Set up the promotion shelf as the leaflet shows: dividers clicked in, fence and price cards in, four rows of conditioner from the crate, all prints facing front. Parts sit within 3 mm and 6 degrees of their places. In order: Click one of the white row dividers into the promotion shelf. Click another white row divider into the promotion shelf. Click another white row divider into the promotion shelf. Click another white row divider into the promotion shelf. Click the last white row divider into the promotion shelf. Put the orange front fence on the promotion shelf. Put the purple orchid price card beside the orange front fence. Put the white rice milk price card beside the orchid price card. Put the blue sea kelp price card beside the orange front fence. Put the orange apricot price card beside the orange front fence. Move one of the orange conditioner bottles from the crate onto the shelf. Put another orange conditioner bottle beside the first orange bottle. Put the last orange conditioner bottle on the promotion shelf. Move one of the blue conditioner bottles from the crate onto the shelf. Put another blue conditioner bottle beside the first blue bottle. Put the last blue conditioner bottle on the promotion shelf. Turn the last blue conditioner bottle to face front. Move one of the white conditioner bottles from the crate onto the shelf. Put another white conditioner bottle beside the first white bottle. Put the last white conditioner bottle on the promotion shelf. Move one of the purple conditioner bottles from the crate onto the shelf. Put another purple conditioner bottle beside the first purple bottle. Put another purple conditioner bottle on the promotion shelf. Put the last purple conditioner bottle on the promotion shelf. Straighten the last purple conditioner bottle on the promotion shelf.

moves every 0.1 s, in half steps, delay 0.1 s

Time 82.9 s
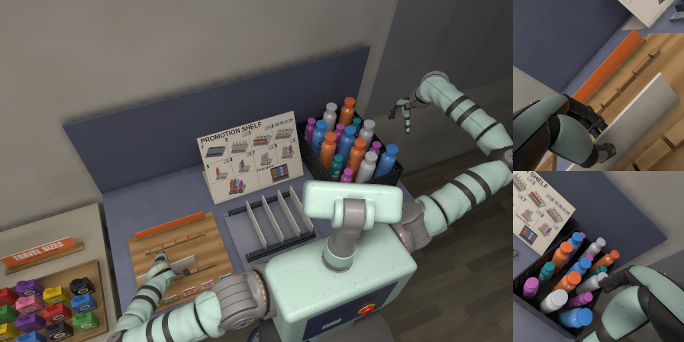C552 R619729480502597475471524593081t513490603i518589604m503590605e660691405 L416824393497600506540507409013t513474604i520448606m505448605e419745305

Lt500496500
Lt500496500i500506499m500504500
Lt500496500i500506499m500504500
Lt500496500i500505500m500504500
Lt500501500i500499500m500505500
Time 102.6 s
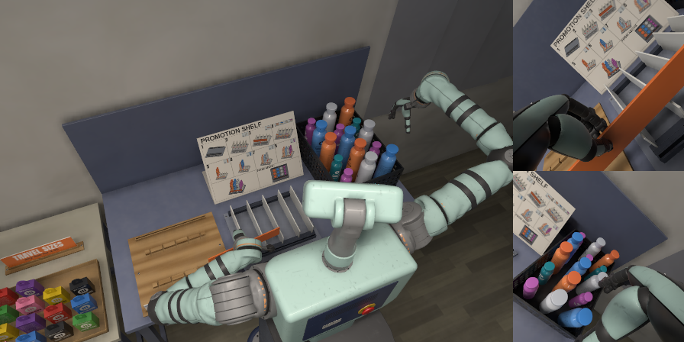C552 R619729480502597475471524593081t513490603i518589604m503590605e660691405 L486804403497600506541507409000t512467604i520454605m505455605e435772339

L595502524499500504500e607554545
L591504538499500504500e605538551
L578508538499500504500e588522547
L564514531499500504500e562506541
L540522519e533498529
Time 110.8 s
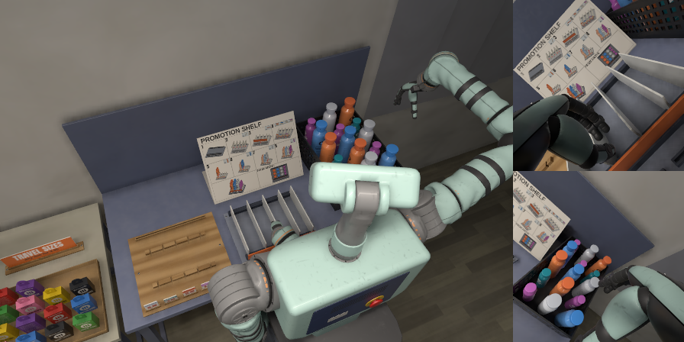C552 R619713480502597475471524593081t513490603i518589604m503590605e660677406 L517810415503600505533503406013t512474604i520448605m506448605e493775324

L435498462501498503500e413500476
L412498453e410494458
L398498444e425486438
L395498441499498502500e428476430
L396498439501498504500e423466431
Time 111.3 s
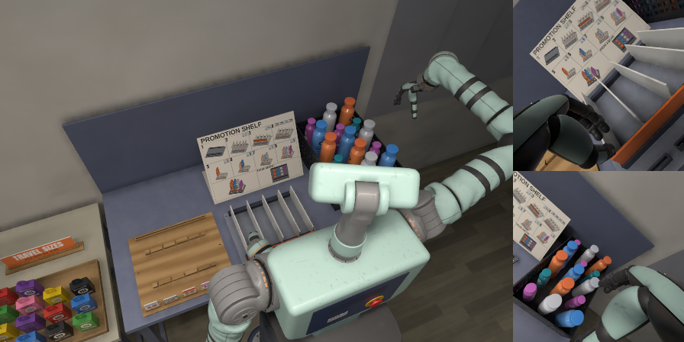C552 R619713480502597475471524593081t513490603i518589604m503590605e660677406 L495810403501600505534504406013t512474604i520448605m506448605e474774313

L396498439e423458433
L395498441501498503500e423448433
L396498443e427440439
L398500444501498503500e434434443
L415504451e449442456
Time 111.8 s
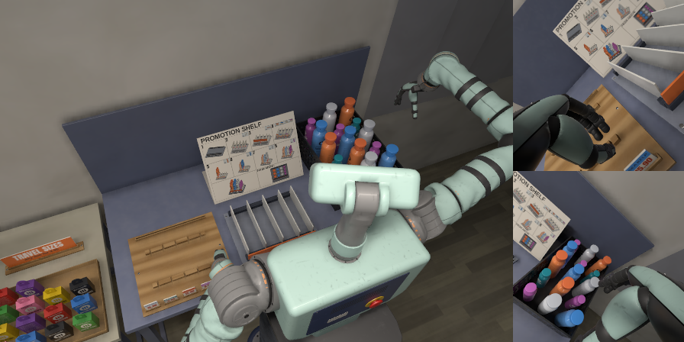C552 R619713480502597475471524593081t513490603i518589604m503590605e660677406 L466810387499600506535506407013t512474604i520448605m506448605e452761294

L436510463499498502500e466456470
L459510476
L480508489
L495504496
L498500499
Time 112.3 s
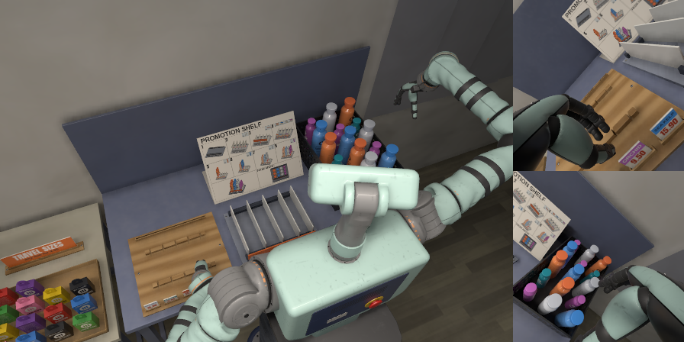C552 R619713480502597475471524593081t513490603i518589604m503590605e660677406 L453812380498600506536507407013t512474604i520448605m506448605e444750286

hold
hold
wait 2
L500498500
L502498501
hold
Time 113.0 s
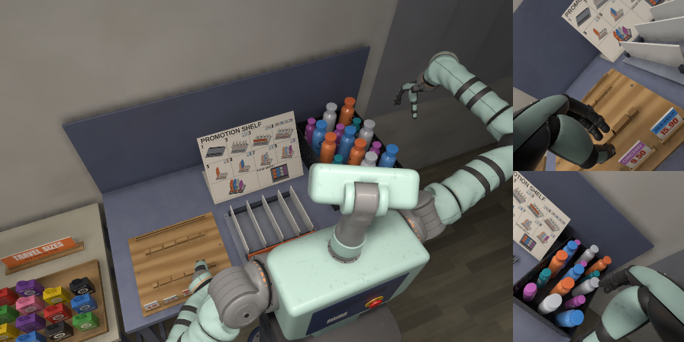C552 R619713480502597475471524593081t513490603i518589604m503590605e660677406 L453813380498600506536507407013t512474604i520448605m506448605e444750286

hold
L498508499
L498520499
L499534497
L499546497
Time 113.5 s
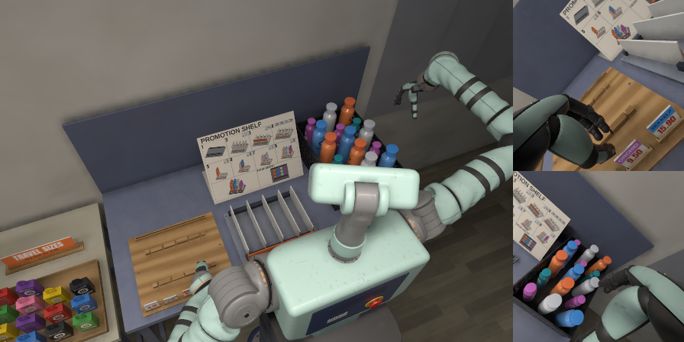C552 R619713480502597475471524593081t513490603i518589604m503590605e660677406 L453816380498600506536507407013t512474604i520448605m506448605e445751287

L499544497
L499538497
L500530500
L500522500
L498510499
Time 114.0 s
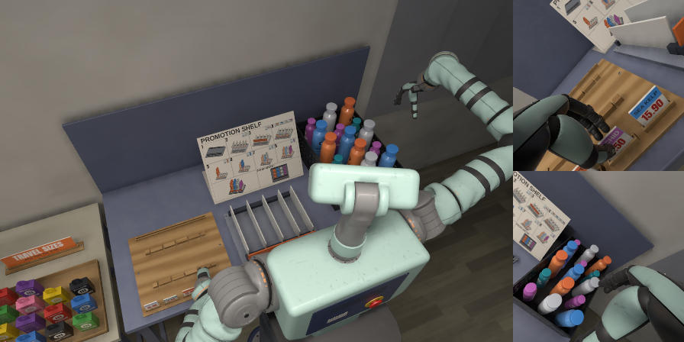C552 R619713480502597475471524593081t513490603i518589604m503590605e660677406 L453827380498600506536507407013t512474604i520448605m506448605e449756288

L498502499
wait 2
Lt500499500i500502500m500502500
Lt500496500i500504500m500504500
Li500504500
Li500505500m500504500
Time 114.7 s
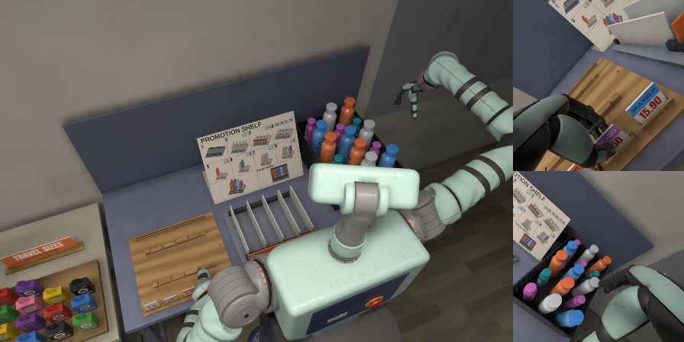C552 R619713480502597475471524593081t513490603i518589604m503590605e660677406 L453828380498600506536507407009t512472604i520450605m506451605e449756289

Lt500497500i500505500m500504500
Lt500497500i500505500m500504500
Li500505500m500504500
Lt500499500m500502500
Lt501497499i499501499
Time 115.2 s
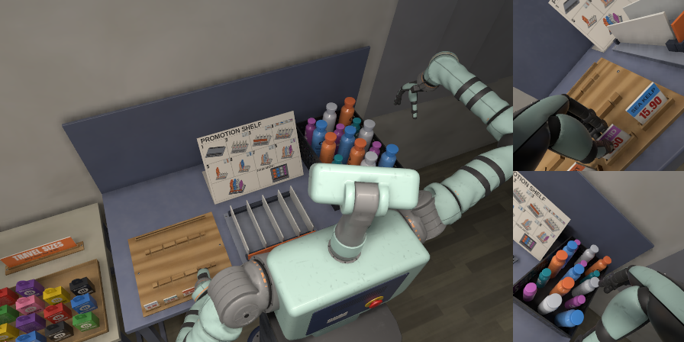C552 R619713480502597475471524593081t513490603i518589604m503590605e660677406 L453828380498600506536507407001t513469604i521456606m506456605e449756289

Lt501492497i498502498m499502498
Le493496502
Lt501492498i499504499m499504499e466484514
Lm500504499e442470530
Le435464538
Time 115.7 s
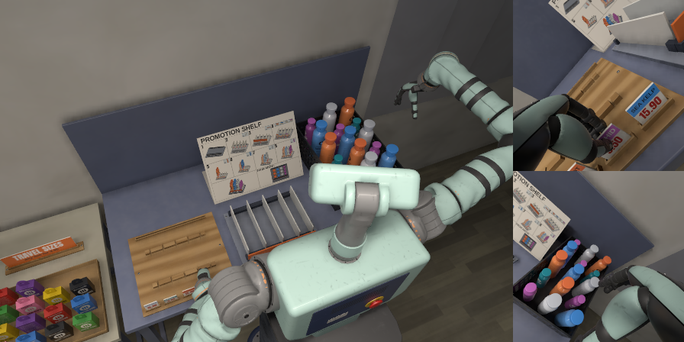C552 R619713480502597475471524593081t513490603i518589604m503590605e660677406 L453828380498600506536507407000t513467604i520455605m505456605e446755290

L498498499500500500500m500504498e437464545
Le442464549
Le447464552
Le454466552
L499488497
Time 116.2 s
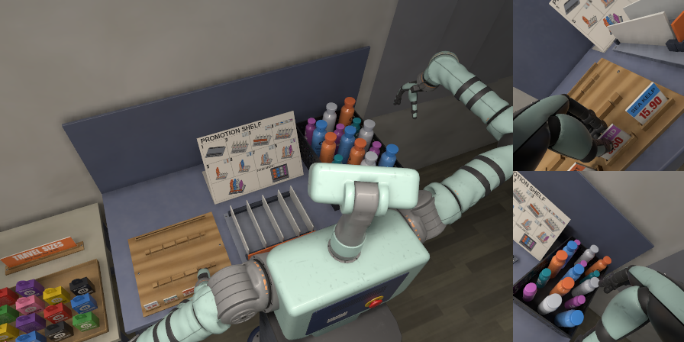C552 R619713480502597475471524593081t513490603i518589604m503590605e660677406 L453828380497600507536507407000t513468604i520456606m505456605e430745303

L499476497e482480509
L500458500e482474503
L502446501e482470498
L514448502
L529458509501500498500
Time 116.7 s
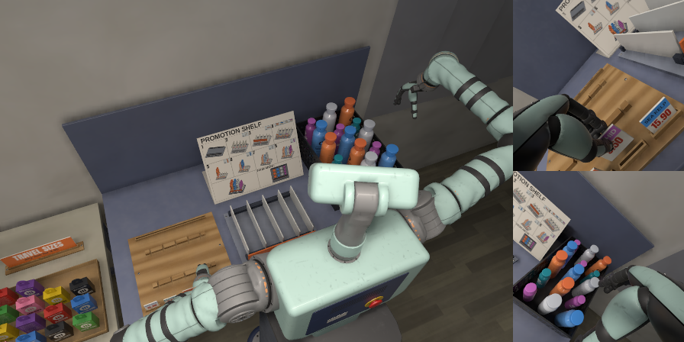C552 R619713480502597475471524593081t513490603i518589604m503590605e660677406 L453819380497600506537507407000t513468604i520456606m505456605e424738306

L550474520501500496500
L571488527501500496500
L586496534503500497500e538562531
L595498537504500495500e548568539
L599496538502500494500e557570537
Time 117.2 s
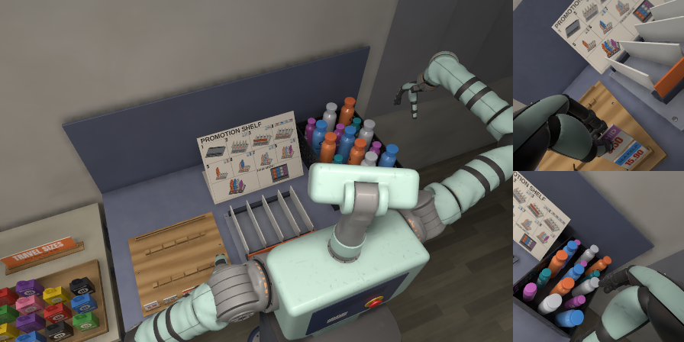C552 R619713480502597475471524593081t513490603i518589604m503590605e660677406 L472814388500600508537508407000t513468604i520456606m505456605e429747310

L600498536502500494500t500493497e565568538
L597498538502500494500e569560539
L597496538502500492500e573554540
L598496536504502493500e577548542
L598498536504502495500e579540542
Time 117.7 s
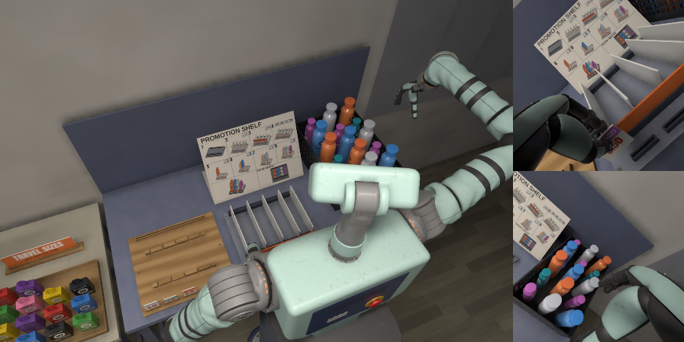C552 R619713480502597475471524593081t513490603i518589604m503590605e660677406 L500815399506599510537507407000t512468604i520456606m505456605e448765322

L597496538502500494500e582532545
L595496537502500492500e582524545
L596496535504500493500e577516548
L596496535504500495500e574508558
L593500536502500494500e573502555
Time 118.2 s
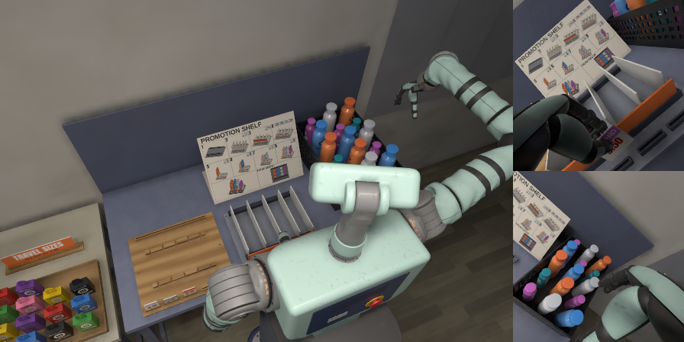C552 R619713480502597475471524593081t513490603i518589604m503590605e660677406 L528815410511599512538507408000t512468604i520456606m505456605e470773335

L590506535502500492500e573498547
L573512528e559494538
L551520517501500496500e538488538
L529524509501500496500e515488532
L510520503e501492523
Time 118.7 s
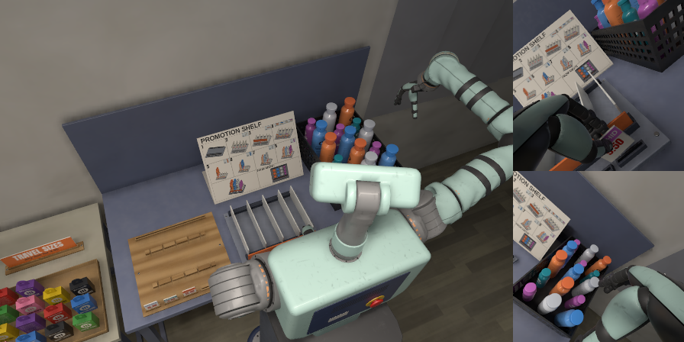C552 R619713480502597475471524593081t513490603i518589604m503590605e660677406 L548819418514598513538507408000t512468604i520456606m505456605e488772348

L501512498e494496517
Le494496513
hold
hold
hold
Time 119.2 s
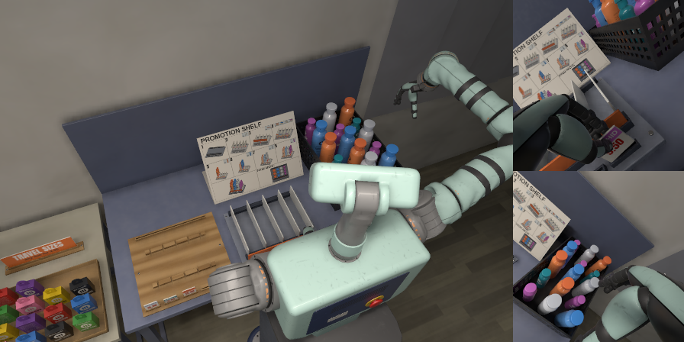C552 R619713480502597475471524593081t513490603i518589604m503590605e660677406 L549821418515598514538507408000t512468604i520456606m505456605e487771352

hold
hold
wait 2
L499498497504500499500
L499500497509498499500
L496502499511496499500
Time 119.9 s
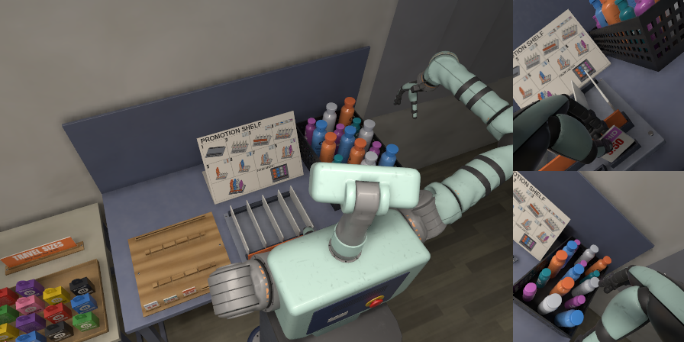C552 R619713480502597475471524593081t513490603i518589604m503590605e660677406 L549822418515598515538508408000t512468604i520456606m505456605e487771352

L496502499508498501500
L498502499506498500500
L497504501
L497504501500500500500
L498502499
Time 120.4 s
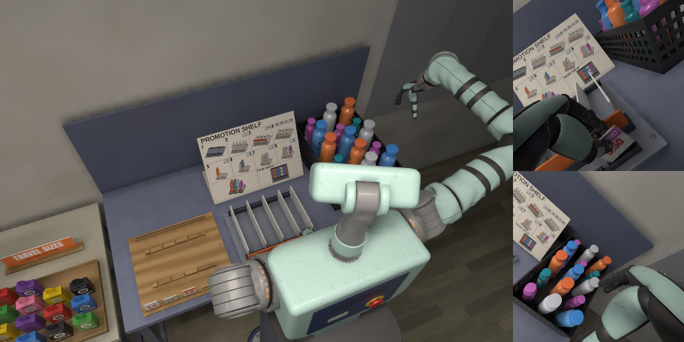C552 R619713480502597475471524593081t513490603i518589604m503590605e660677406 L548823419515596522540514410000t512468604i520456606m505456605e487771351

L498504499
L497504497
hold
L499498497
hold
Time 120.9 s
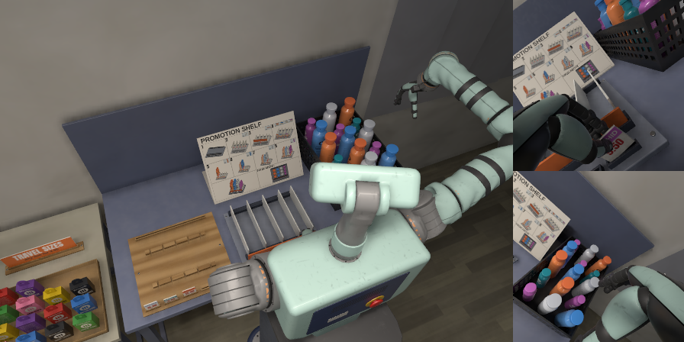C552 R619713480502597475471524593081t513490603i518589604m503590605e660677406 L548825419515597521540514409000t512468604i520456606m505456605e487771351

Lt500494498m499504497
Le499496508
Le491488529
Le484478549
Le483472560
Le487468561
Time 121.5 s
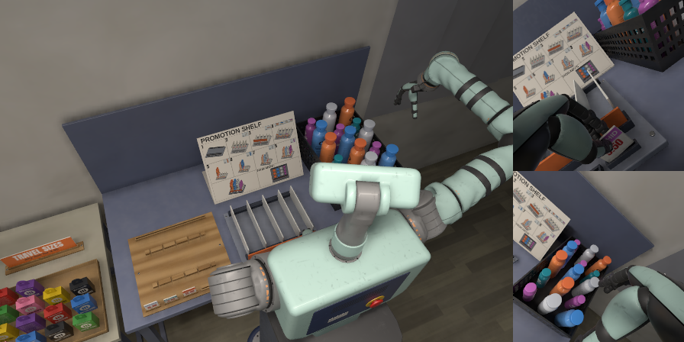C552 R619713480502597475471524593081t513490603i518589604m503590605e660677406 L548825419515596522540514410000t512468604i520456606m505456604e485768357

L495498496e491478541
L493500496500500500500e496492513
L497500497498500506500e508498502
L503500499496500511500e522498503
L506502500493500517500
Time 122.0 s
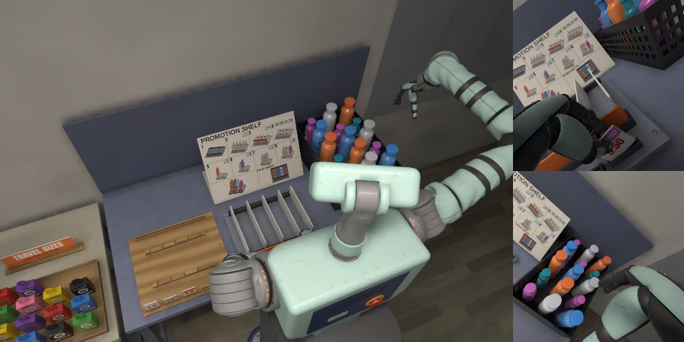C552 R619713480502597475471524593081t513490603i518589604m503590605e660677406 L547825419513597521540514409000t512468604i520456605m505456604e483764365

L510504501491500520500
L508506501493500517500
L506504500496500511500
L503500499498500508500
L499498497
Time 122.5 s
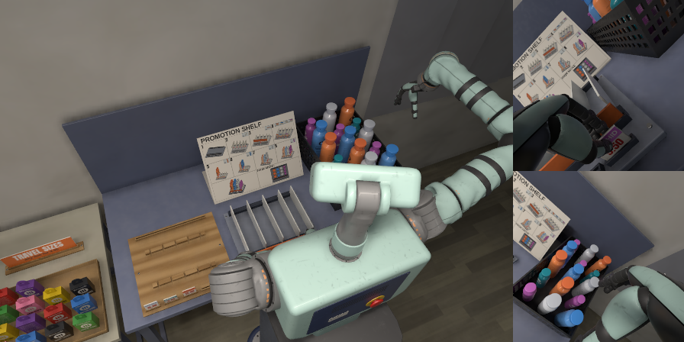C552 R619713480502597475471524593081t513490603i518589604m503590605e660677406 L549827419500599515538514409000t512468604i520456605m505456604e492763366

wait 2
Lt500495499m500503499
Lt500498500i500501500m500501500
Lt500501500i500499500m500499500
hold
Lt500502500i500498500m500498500
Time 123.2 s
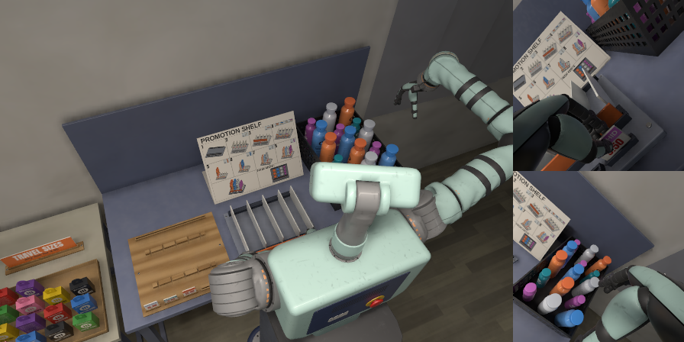C552 R619713480502597475471524593081t513490603i518589604m503590605e660677406 L549827419497599515538515408000t512469604i520456606m505456605e493763366

Lt500502500i500497500m500497500
Lt500504500i500496500m500496500
Li500494500m500495500
Lt501502500
Li500496500m501497501
